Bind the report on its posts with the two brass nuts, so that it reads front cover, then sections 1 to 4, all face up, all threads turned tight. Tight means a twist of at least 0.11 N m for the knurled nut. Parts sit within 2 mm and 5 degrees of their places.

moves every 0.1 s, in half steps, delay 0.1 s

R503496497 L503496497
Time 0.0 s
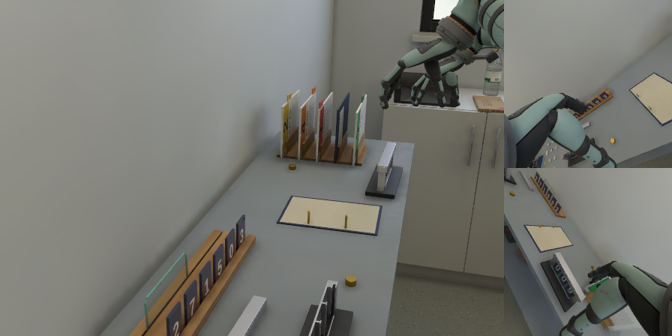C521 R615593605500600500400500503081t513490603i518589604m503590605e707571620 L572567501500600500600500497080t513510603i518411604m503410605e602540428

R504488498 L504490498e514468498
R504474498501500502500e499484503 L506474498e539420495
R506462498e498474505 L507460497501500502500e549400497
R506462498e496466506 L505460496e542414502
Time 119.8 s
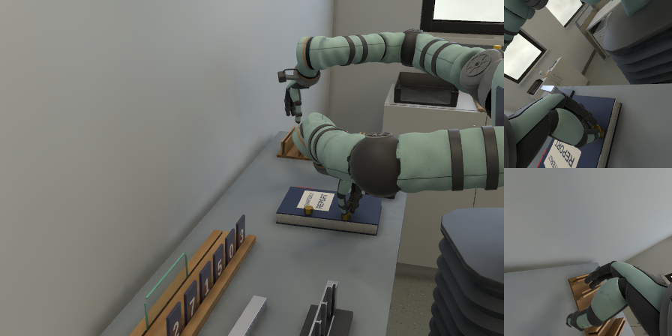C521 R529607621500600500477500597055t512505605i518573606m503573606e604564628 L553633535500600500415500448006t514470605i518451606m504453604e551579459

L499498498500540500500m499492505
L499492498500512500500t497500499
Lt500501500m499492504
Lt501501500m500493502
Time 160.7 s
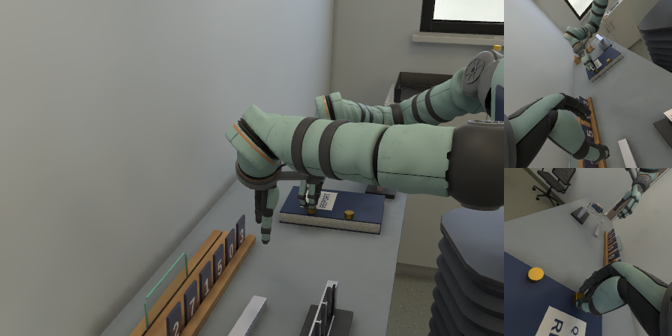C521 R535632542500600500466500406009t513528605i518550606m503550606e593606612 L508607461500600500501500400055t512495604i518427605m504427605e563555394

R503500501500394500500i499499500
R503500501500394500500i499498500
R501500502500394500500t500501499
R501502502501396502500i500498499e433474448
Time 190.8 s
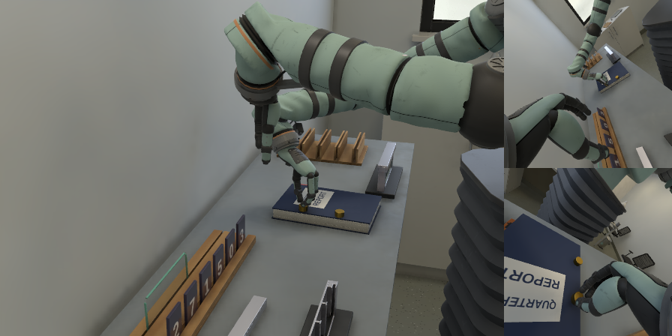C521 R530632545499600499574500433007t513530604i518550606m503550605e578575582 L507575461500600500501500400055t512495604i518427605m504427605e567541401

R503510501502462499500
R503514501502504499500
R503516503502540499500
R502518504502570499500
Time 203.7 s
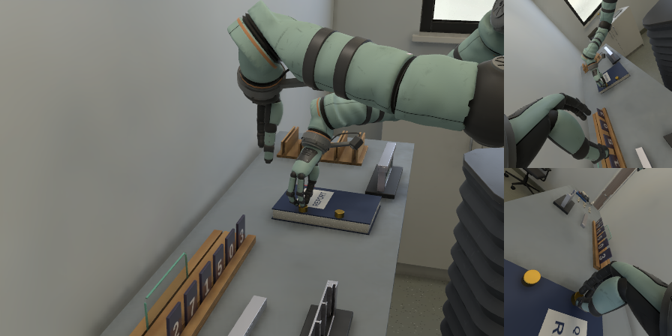C521 R530633545498600498434497425006t513530604i518548606m503549605e607588600 L508574461500600500501500400055t512495604i518427605m504427605e566541401

hold
R501530497505502496500
R503530497505514496500
R503530497503526497500
R503530497501524497500i503529502
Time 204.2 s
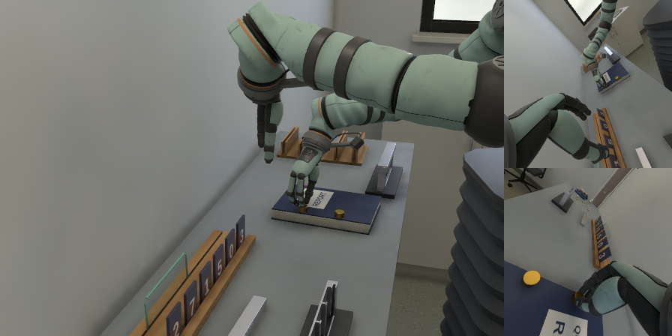C521 R530633545499600499429498430006t513530604i517548605m503549605e609590600 L508574461500600500501500400055t512495604i518427605m504427605e566541401

R503530497503516497500
hold
hold
R502530495502544495500i504529502m501500500e527540461
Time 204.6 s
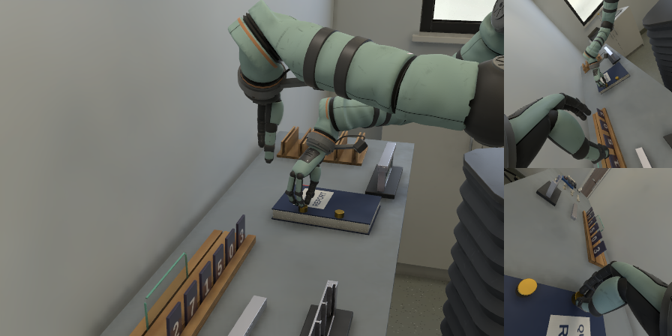C521 R531633545498600499422498438006t513530604i517549605m503550605e610591599 L509574461500600500501500400055t512495604i518427605m504427605e566541401

R502530495502582495500e544562430
R503528497501564497500i504530502
R501528497501528497500
R499530498502508495500i504529501m500498499
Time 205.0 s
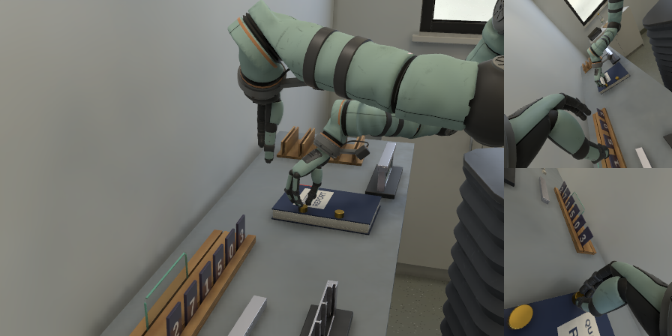C521 R531633544498600499403497475008t513530604i518549605m504551606e616599589 L509574461500600500501500400055t512495604i518427605m504427605e566541401

R499528498502502495500m500497499
R499528498
Rm500496499
R499526498500502496500i504528503
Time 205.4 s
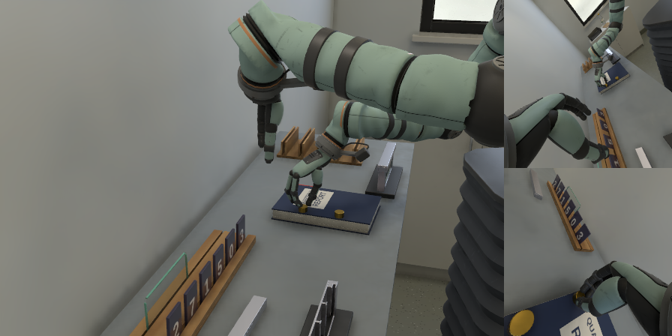C521 R531633544498600499403498476008t513530604i518550604m504551606e616600588 L508574461500600500501500400055t512495604i518427605m504427605e566541401

R499526498500516496500
R499526498500528496500t499499501m500495498
R499526498500524496500i503527504
R499526498502514495500i503525504
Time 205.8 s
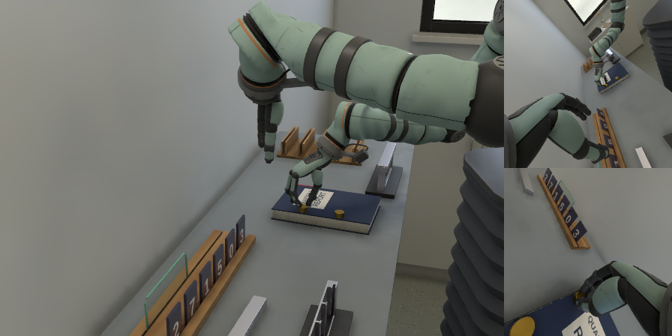C521 R531633544498600499401498489008t513529604i518550604m503551606e617602584 L509574461500600500501500400055t512495604i518427605m504427605e566541401

R499526498502506495500i503525503
Rm500494498
Rt500501500i503525503m500494497
R500528500m501494497
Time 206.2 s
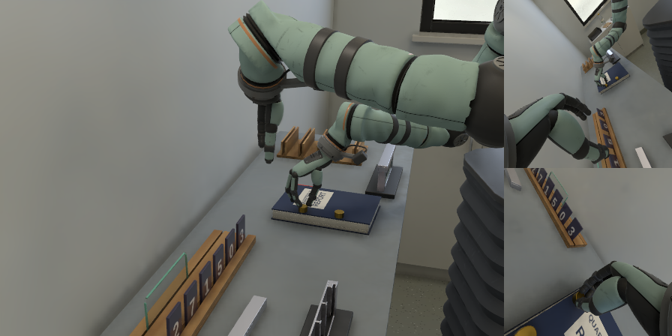C521 R531633544498600500400498494008t512529605i518549605m503550606e617602582 L508574461500600500501500400055t512495604i518427605m504427605e566541401

R500528500500502496500t500501499i503525503
R500530500500516496500m501494497
R500530500500528496500
R502528499500524494500
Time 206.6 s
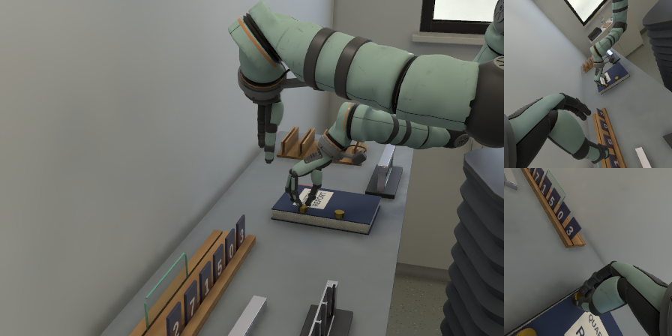C521 R530633544497600500400497502007t513530604i518548605m503550605e618604579 L509574461500600500501500400055t512495604i518427605m504427605e566541401

R502528499500514494500
Ri503526503m501493497
R500528500500502496500
hold
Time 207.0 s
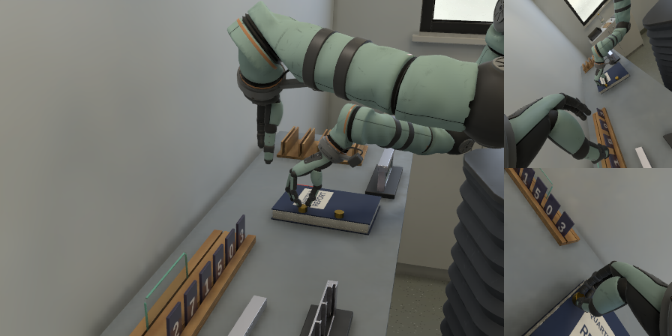C521 R531633544498600500401498511007t513530604i518548606m503551606e618605576 L508574461500600500501500400055t512495604i518427605m504427605e566541401

Rm501492497
R500528500i502527501m501491496
R500520500i502527501
R498510501
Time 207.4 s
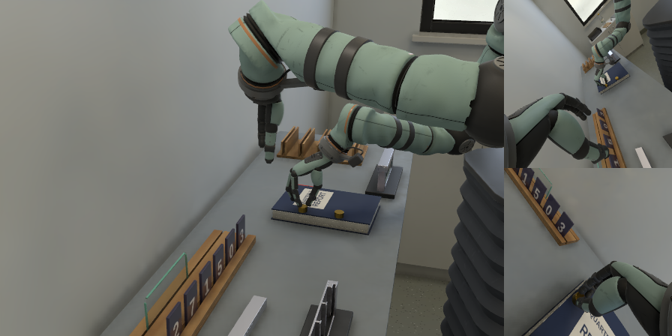C521 R531633544497600500401498511008t513530604i518548607m504552606e619605576 L509574461500600500501500400055t512495604i518427605m504427605e566541401

R496498502i501520499m500490495
R500484500i499490498
R504484500t500502500i499483498m499500500
Ri499484497m500505503
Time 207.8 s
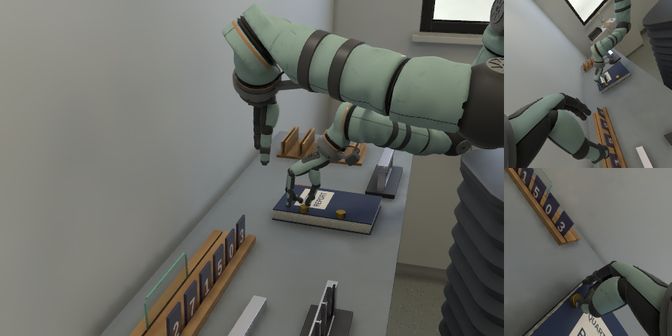C521 R530632544500600500401500511011t512529604i519562608m504542602e618605575 L507575461500600500501500400055t512495604i518427605m504427605e567541401

R504496500i499491497m500506503
Rm500505502
R500498500500492500500
R503502497500456500500i500499500
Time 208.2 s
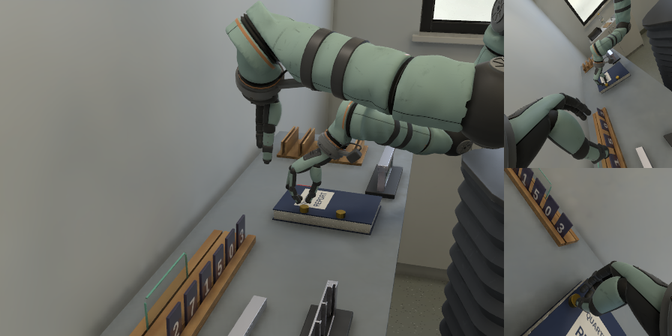C521 R530631544500600500401500510007t512530604i518550605m504549605e618605576 L508574461500600500501500400055t512495604i518427605m504427605e567541401

R507504497500416500500
R506502500499398498500
R503498503499396498500
R502498504498396501500
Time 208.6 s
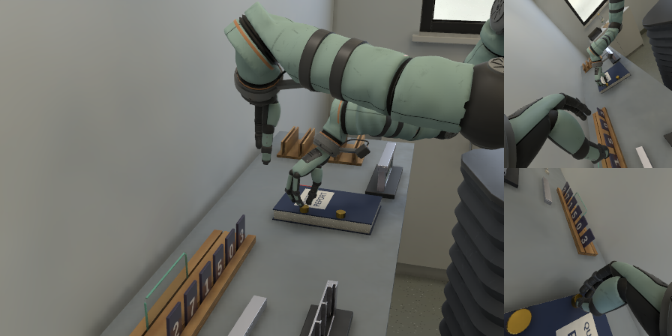C521 R531632543500600501413501450007t512530604i518549605m504549605e611594595 L508574461500600500501500400055t512495604i518427605m504427605e567541401

R501496502497394499500e440450527
R501496502499396498500
R500496500499396498500
R501498502500394500500
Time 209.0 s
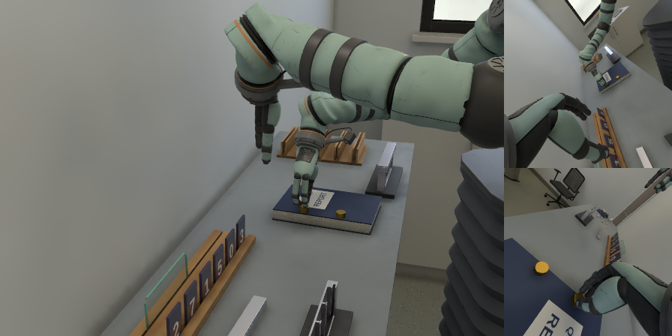C521 R531632544500600501475501403007t512530604i518549605m504549605e597584597 L508575461500600500501500400055t512495604i518427605m504427605e567541401

R503500501498402501500
R503508501497440499500
R503516501
R503522503502506499500
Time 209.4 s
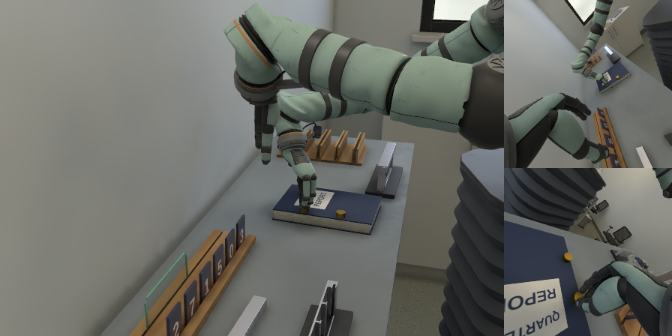C521 R531633544500600499531499405007t513529604i518548605m504549605e588580591 L507575461500600500501500400055t512495604i518427605m504427605e567541401

R503530503502520499500i500501501
R502530506502534499500
R502530506502548499500i500503502
R502530506501552497500t502501500e547532513
